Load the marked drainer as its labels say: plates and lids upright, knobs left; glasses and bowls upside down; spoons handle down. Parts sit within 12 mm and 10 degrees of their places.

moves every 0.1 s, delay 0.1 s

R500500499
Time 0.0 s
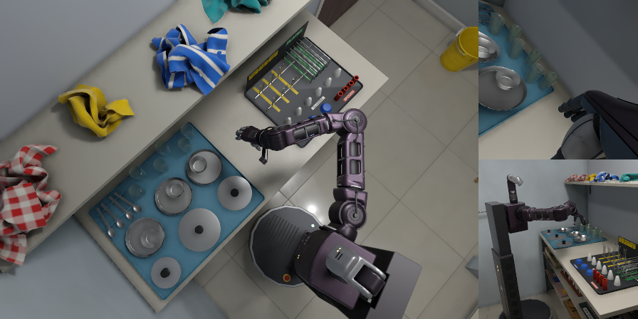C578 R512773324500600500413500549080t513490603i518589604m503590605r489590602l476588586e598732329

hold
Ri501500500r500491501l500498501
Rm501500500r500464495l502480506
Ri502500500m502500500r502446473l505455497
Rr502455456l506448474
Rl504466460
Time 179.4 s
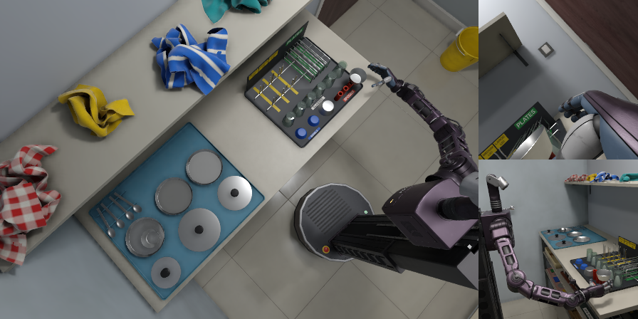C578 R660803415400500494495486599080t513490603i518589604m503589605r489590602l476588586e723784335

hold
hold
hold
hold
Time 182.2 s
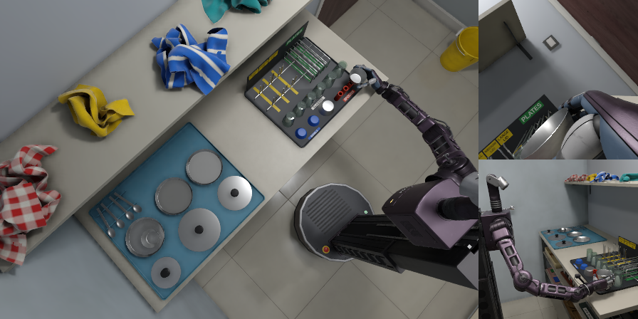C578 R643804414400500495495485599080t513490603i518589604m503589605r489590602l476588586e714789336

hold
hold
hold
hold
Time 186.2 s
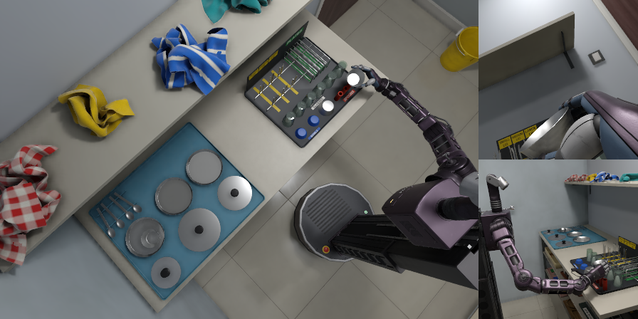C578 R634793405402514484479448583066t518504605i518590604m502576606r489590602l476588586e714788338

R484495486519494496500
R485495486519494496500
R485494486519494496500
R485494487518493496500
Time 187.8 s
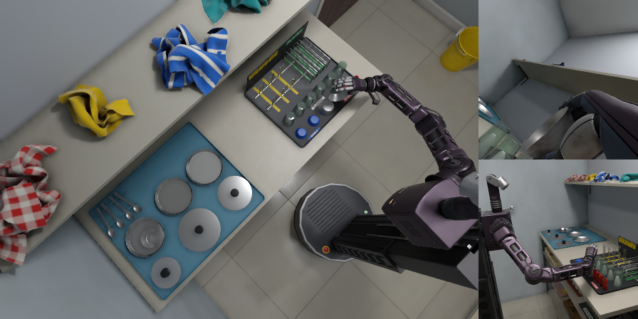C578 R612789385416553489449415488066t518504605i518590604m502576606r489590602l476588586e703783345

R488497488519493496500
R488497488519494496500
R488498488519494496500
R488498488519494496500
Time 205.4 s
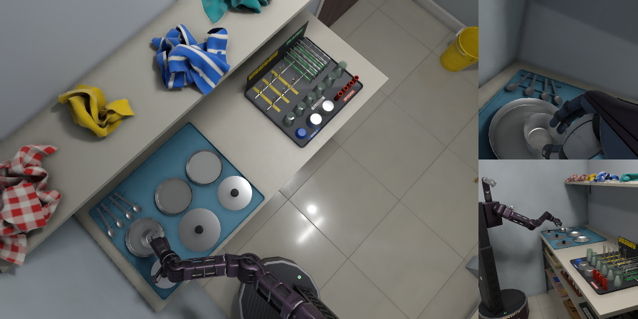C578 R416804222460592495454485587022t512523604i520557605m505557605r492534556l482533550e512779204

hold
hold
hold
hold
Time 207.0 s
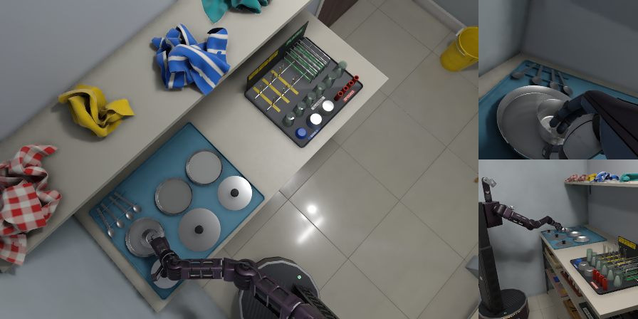C578 R412817221460592495454485587022t512523604i520557605m505557605r492534556l482533550e509780199

hold
hold
Rt500506500i500495500m500495500
hold
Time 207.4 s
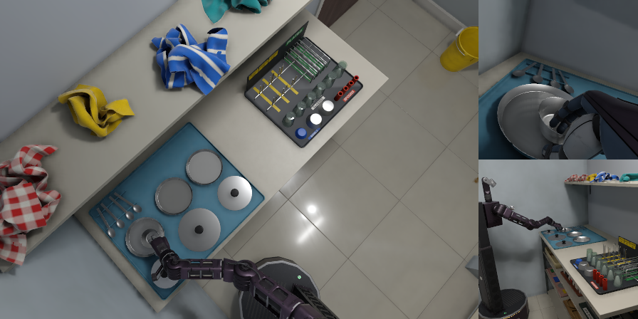C578 R412818221460592495454484587022t512523604i520557605m505557605r492534556l482533550e509780198

Ri500495500m500495500
Rt500505500i500495500m500494500
Rt500504500i500495500m500495500
Rt500504500i500495500m500494500
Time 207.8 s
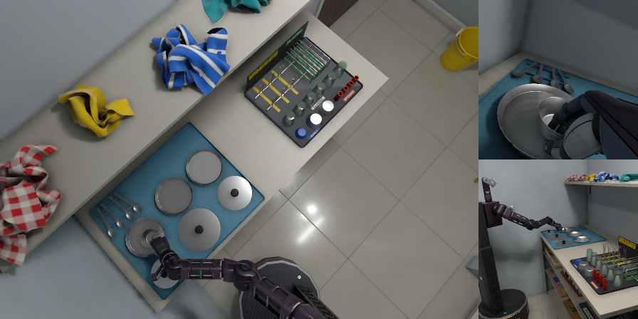C578 R412818221460592495454484587011t513528604i520552605m505552605r492534556l482533550e509780198

Rt500505500i500494500m500494500
Rt500505500i500494500m500494500
Rt500501499i499497499m500498499
Rt501512495i498495497m499494496r500500499l501500499
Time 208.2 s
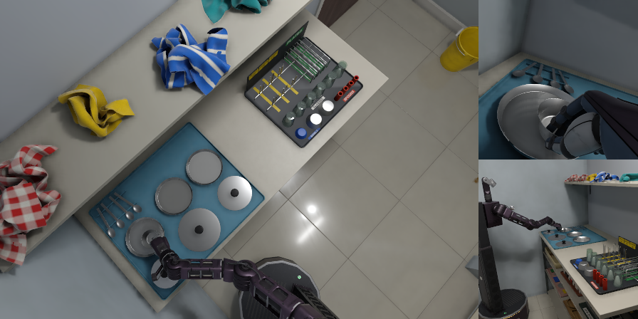C578 R412818221460592495454484587001t513532605i521546606m506546606r492534556l482533550e509780198

Rt503523489i497491495m499490493r500500497l501500498
R500499499t504530484i497488494m499487492
Rt504528485l501500498
Rr500500498l501499497
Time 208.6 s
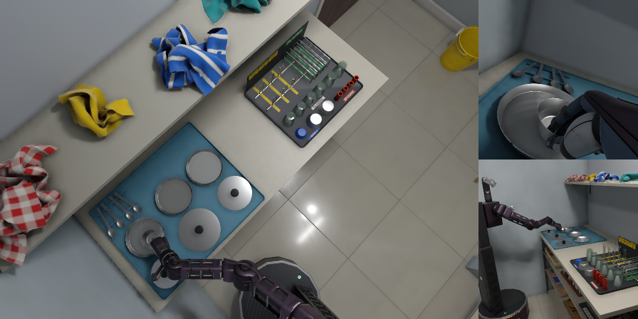C578 R412818221460592495454484587000t512534604i520544605m505545605r492534553l482533549e509780198

Rm501487492
Rm501489493
hold
Ri497488494m502488493
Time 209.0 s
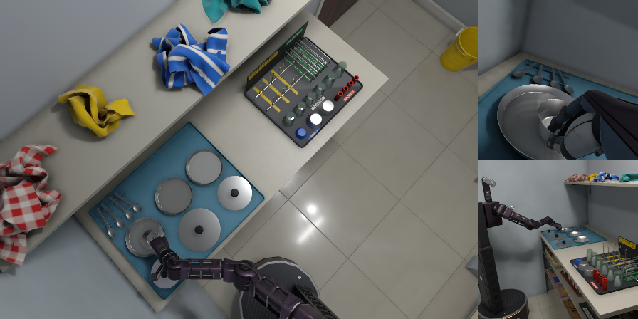C578 R412818221460591495454484587000t511533604i520544605m502545605r492533552l483532546e509780198

Rm504486492
hold
hold
hold
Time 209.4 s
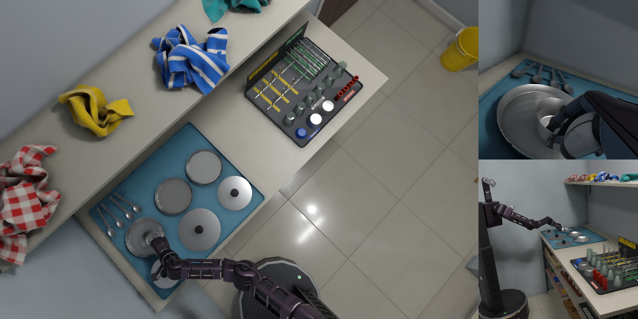C578 R412818222460592496454484587000t512533604i522543604m503546605r492533551l483532546e509780198

hold
R501489499
R501478500
R506468506501502501500
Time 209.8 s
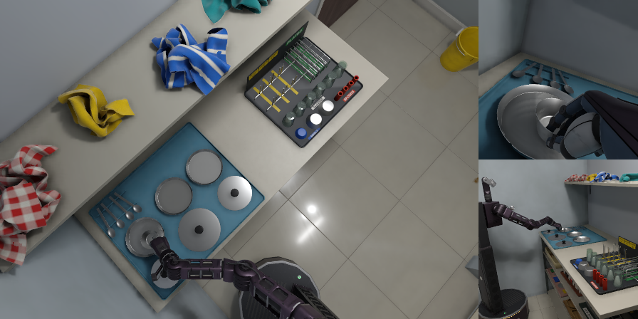C578 R412818221460592496454484587000t512534604i522543604m503546605r492533551l483532546e509779198

R512465514502503501500e509494519
R521470525503505502500
R527477535504506502500
R532482540504507502500
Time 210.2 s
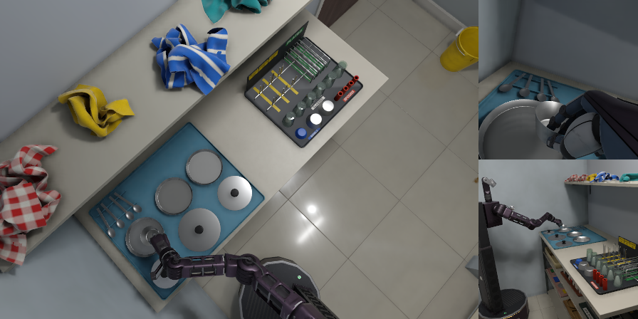C578 R416805227458591499458482589000t512534604i522543604m503546605r492533551l483532546e512778205

R533482540504508502500
R534483538504508502500
R536484537504508502500e529497524
R537484536504507502500
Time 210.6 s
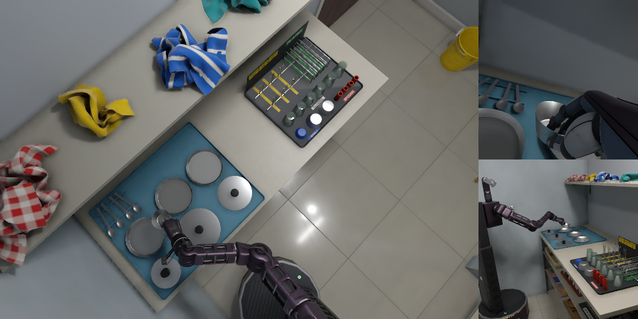C578 R429798244456590508468476592000t512534604i522543604m503546605r492533551l483532546e523779214

R539485535504507502500
R541486533504507502500
R542487531504508502500
R544487530504508502500
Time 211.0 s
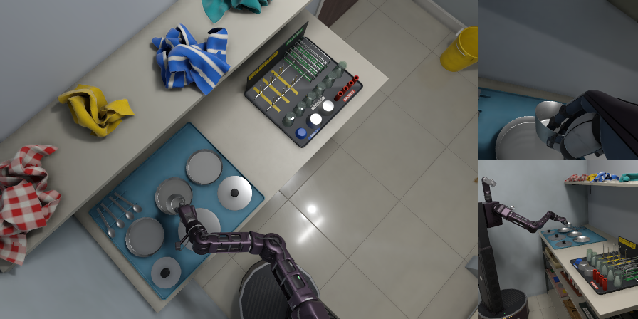C578 R442793257455588516477471593000t512534604i522543604m503546605r492533551l483532546e535777223

R544488529504508502500
R541489525504507501500e535489515
R536491521503506500500
R528493516503505500500
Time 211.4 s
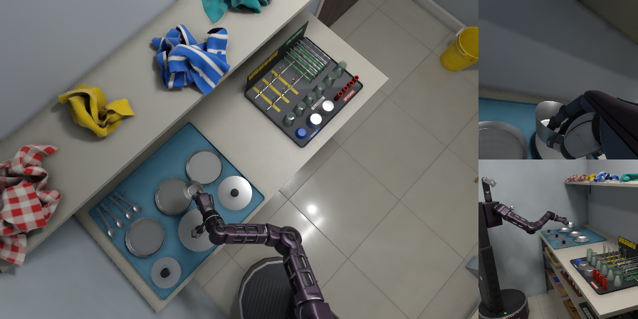C578 R461788271455585527489465593000t512534604i522543604m503546605r492533551l483532546e550775229

R520495510
R510497504
R504498501500501500500
hold
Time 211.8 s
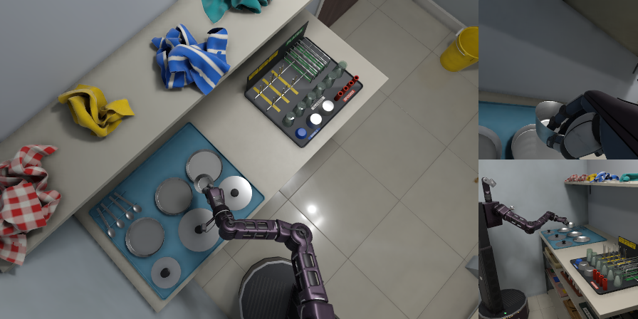C578 R470786276456584531493463592000t512534604i522543604m503546605r492533551l483532546e557772232

hold
hold
hold
hold
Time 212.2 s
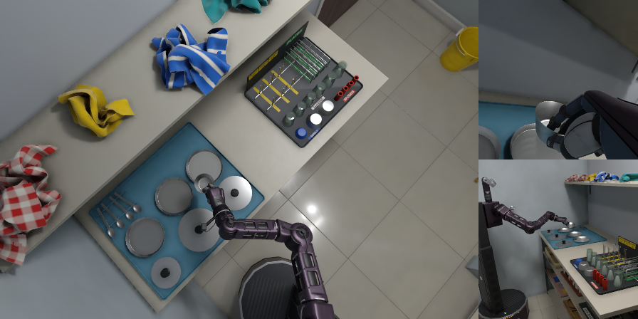C578 R470785276456584531493463593000t512534604i522543604m503546605r492533551l483532546e557772232

R500500499
hold
hold
hold
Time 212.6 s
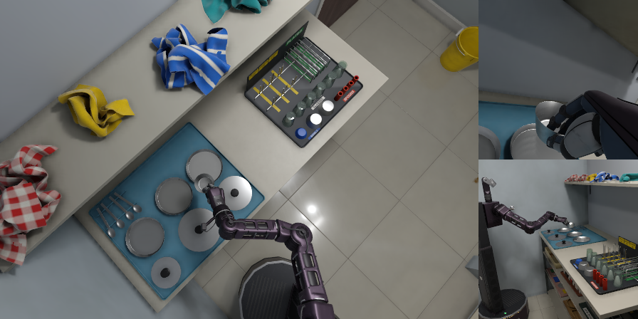C578 R470786277456584531493463593000t512534604i522543604m503546605r492533551l483532546e557772232

hold
B500497498
B500491494
B500484489
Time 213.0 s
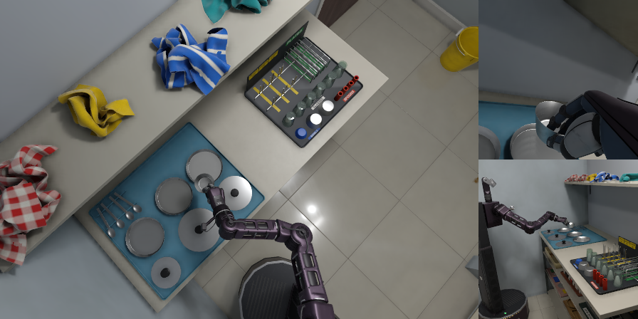C578 R470786277456584531494463593000t512534604i522543604m503546605r492533551l483532546e557772233

R501501501 B500477484
B500471479
B499466476
B499461472
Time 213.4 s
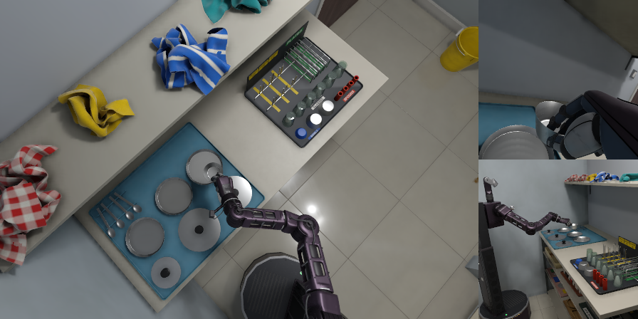C578 R480786290458585533498463593000t512534604i522543604m503546605r492533551l483532546e565772242

B499455468
B499451466
B498448464
B498445461
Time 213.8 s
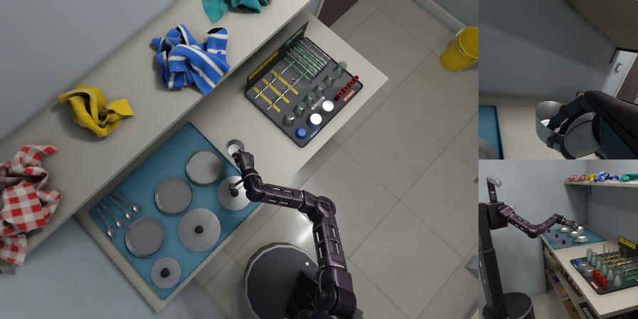C578 R503786316461585537507463593000t512534604i522543604m503546605r492533551l483532546e583772260

B498443458
B498442458
B498440458
B498440458
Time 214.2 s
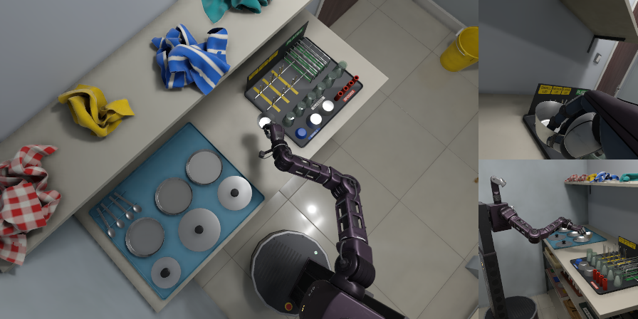C578 R531786342465585541517463591000t512534604i522543604m503546605r492533551l483532546e609772280

B498440457
B498442458
B498444460
B498446462
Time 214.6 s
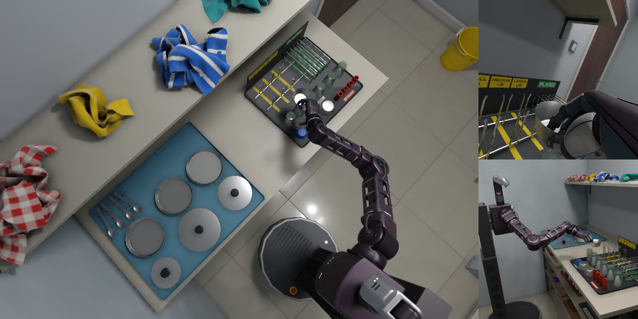C578 R574786373471585545530463588000t512534604i522543604m503546605r492533551l483532546e637772298

B499450465
B499454467
B499458470
B499463474
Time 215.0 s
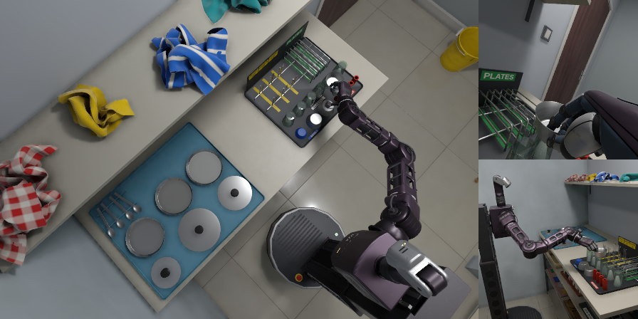C578 R609786392477585548539463584000t512534604i522543604m503546605r492533551l483532546e664772311

B500469478
B500475482
B500481487
B500488491
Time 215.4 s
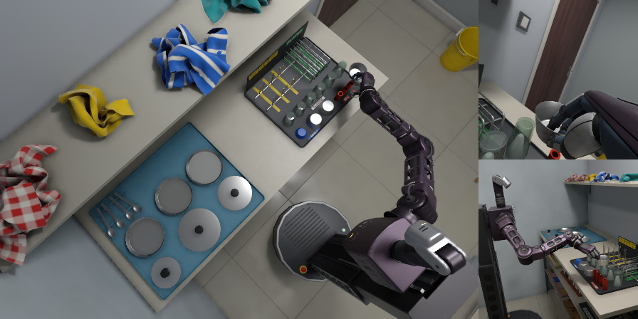C578 R633786402480584550545463581000t512534604i522543604m503546605r492533551l483532546e681772317

B500494496
hold
hold
hold
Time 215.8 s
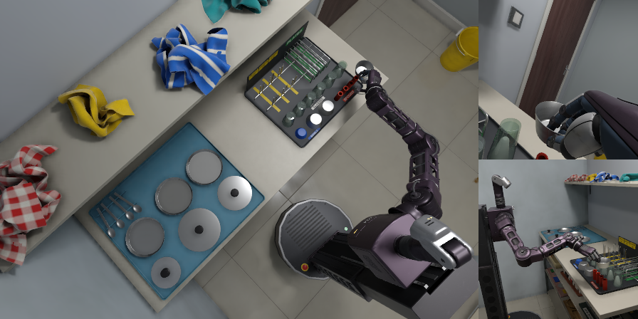C578 R638786404481584550546463581000t512534604i522543604m503546605r492533551l483532546e686772318

hold
hold
hold
hold
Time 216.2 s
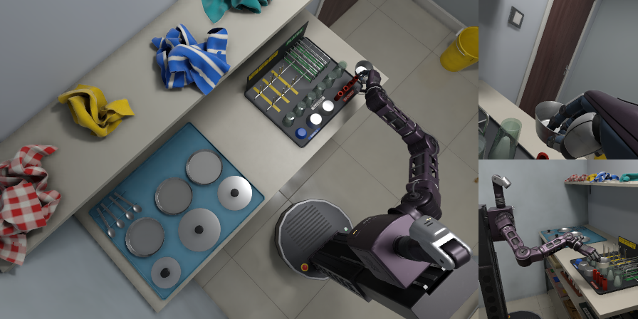C578 R638786404481584550546463581000t512534604i522543604m503546605r492533551l483532546e686772318

R500505500497500501500
R501512502494500503500
R502520504493499504500
R502525504493499504500
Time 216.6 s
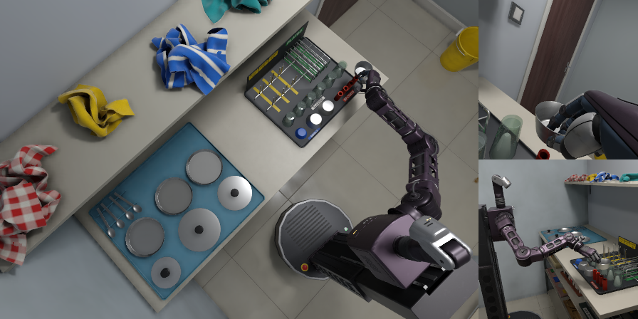C578 R638788404479586547547467582000t512534604i522543604m503546605r492533551l483532546e685772319

R501527502495500503500
R500524500
R499519499
R499514499
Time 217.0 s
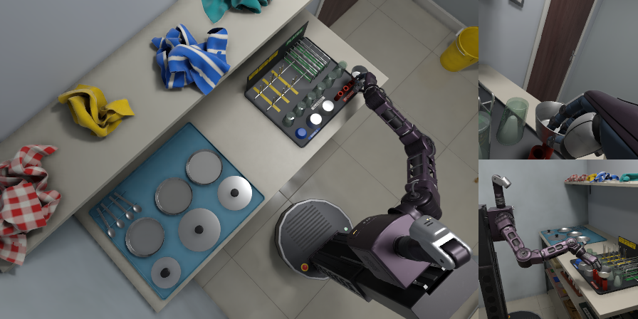C578 R639799406476588540548475584000t512534604i522543605m503546605r492533551l483532546e684775318

R500508499
hold
hold
hold
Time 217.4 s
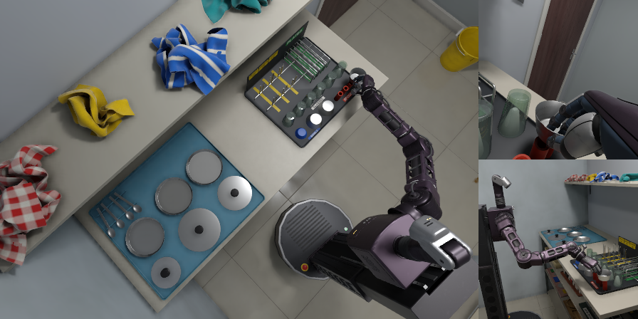C578 R639803406476588540548475584000t512534604i522543604m503546605r492533551l483532546e683777317

Rt502514494i498494497m501493496
Rt499500500i500499500m500499500
Rt500498500i500502500m500502500
Rt500496500i501504500m499504500
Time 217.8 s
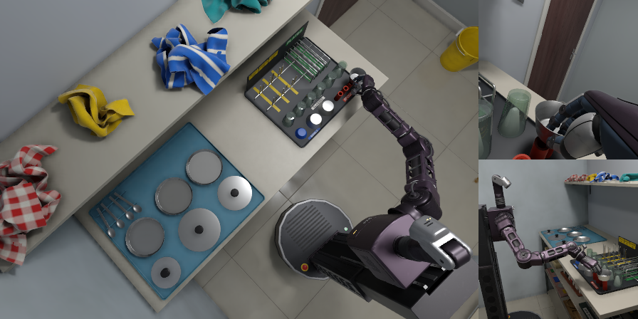C578 R639803406476588540548475584000t512533604i522543604m504546605r492533551l483532546e683777317

Rt501491500i501511500m499511500r500500501l500500501
Rt501476499i500525500m500523499r500500502l500500502
Rt500478500i500522501m501520500r500501503
Rt500485500i497516500m502513500l500500502
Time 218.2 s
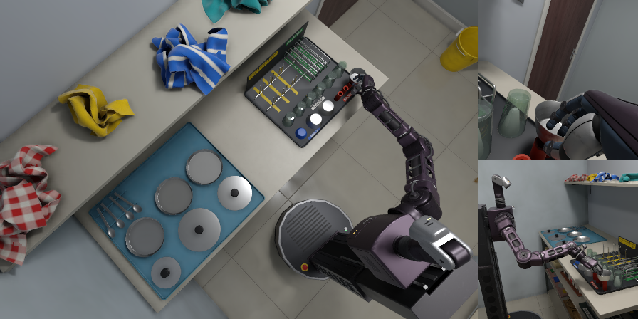C578 R639803406476588540548475584020t513523604i523555605m502557606r492533552l483532547e683777317

Ri497506500r500500502l500501502
Rm502501500
Rm501501500
Rl500500501
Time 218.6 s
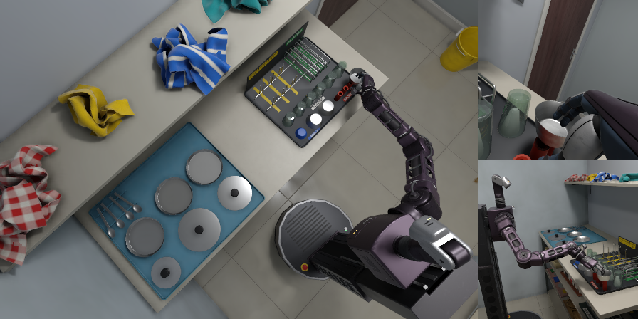C578 R639803406476588540548475584049t512508604i521570605m504570605r492534555l483532549e683777317

R500495497
R502486493
R507481492501499503500
R514481493503498507500e526486493
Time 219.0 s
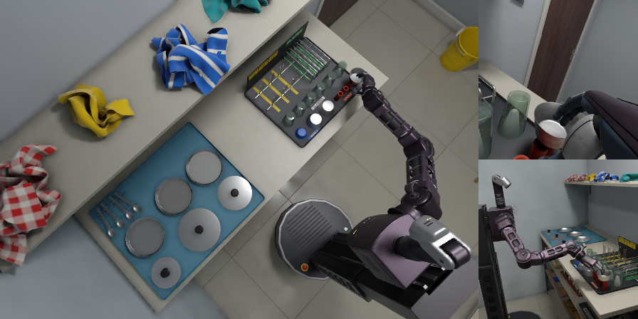C578 R639801405475588540548475584050t512508604i520570605m505571605r492533555l482532550e684776317

R518487496505497512500
R520492499506496515500
R521495500507495516500
R521496501507495517500
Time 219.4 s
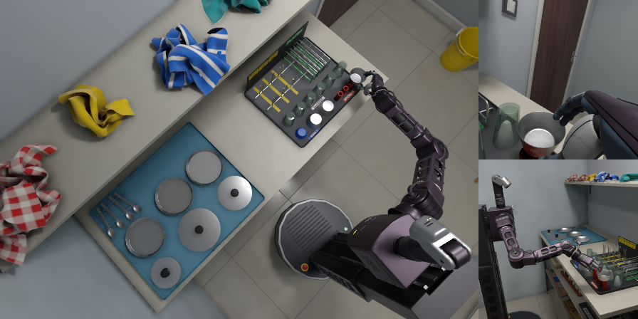C578 R644795403465583544548476584050t512508604i520570605m505571605r492533555l482532550e695772313

R520497501507495517500
R519499501507495517500
R515502501507495517500
R510506501507496517500
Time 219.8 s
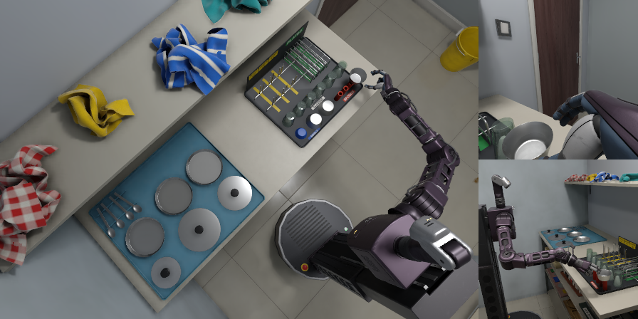C578 R653793404441565547547480586050t512508604i520570605m505571605r492533555l482532550e703771306

R506509501507496517500
R504510501507495517500
R504510500508495517500
R503510500508496517500
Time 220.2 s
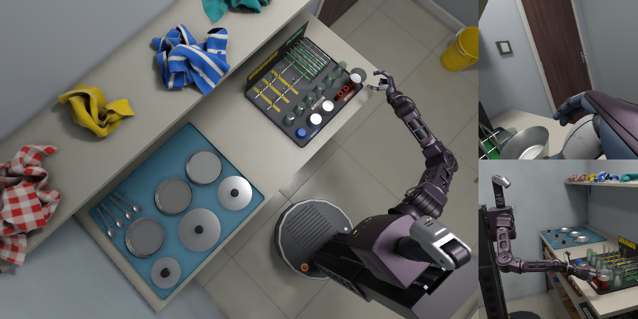C578 R656796405424545548546483587050t512508604i520570605m505571605r492533555l482532550e703775302

R503510500507496517500
R503510501507495517500
R503509501507495516500
R502509501506496514500
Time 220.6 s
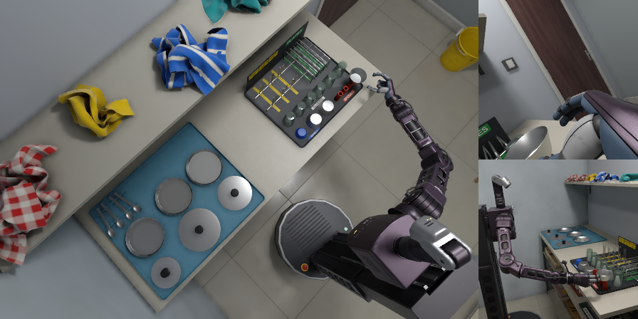C578 R657799405415524547544485588050t512508604i520570605m505571605r492533555l482532550e700778303

R501507500505497512500
R500505499504498509500
R500502499502498505500
R500501499501499502500
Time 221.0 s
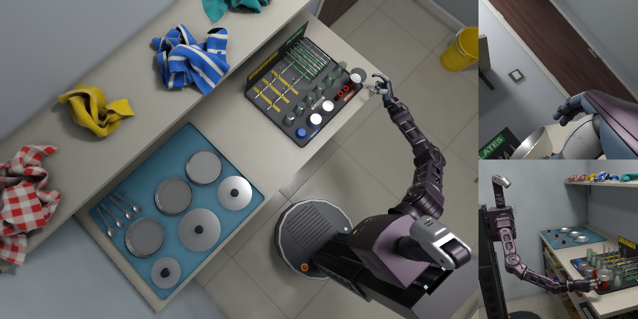C578 R658802406410502543542486589050t512508604i520570605m505571605r492533555l482532550e694780306

hold
hold
hold
hold
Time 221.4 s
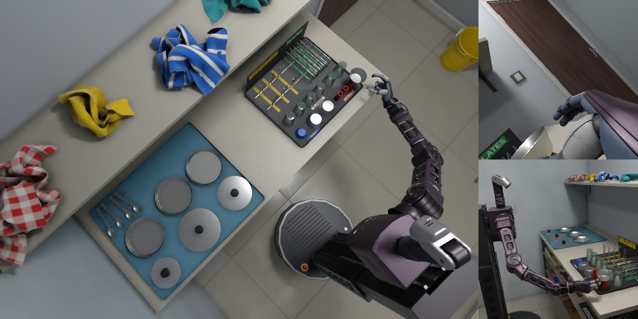C578 R658803406409500542542486590050t512508604i520570605m505571605r492533555l482532550e693780307

R499499499
R498499499
R498498499
hold
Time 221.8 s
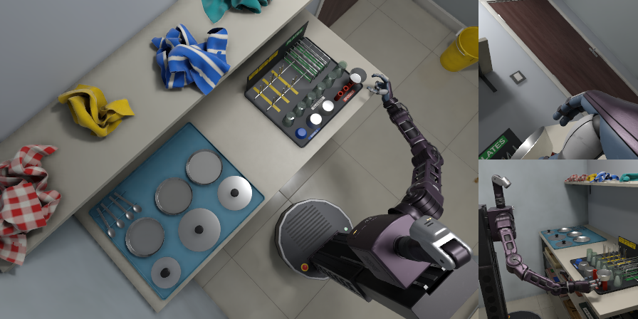C578 R658803406409500542542486590050t512508604i520570605m505571605r492533555l482532550e693780307

hold
hold
hold
Rt500498501i500503501m500501500r499500501
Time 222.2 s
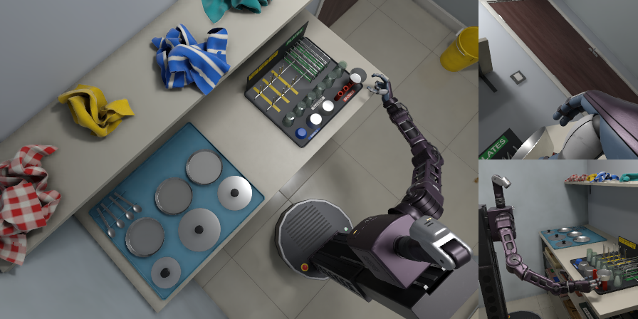C578 R658802406409500542542486590050t512508604i520570605m505571605r492533555l482532550e693780307

Rt500493501i499509501m500506501r499499512l500499503
Rt500486500i498512501m499512501r498509533l500501522
Rt500485498i498515498m498516500r496537545l497520539
Rt500488498m498513499r498557534l494550534
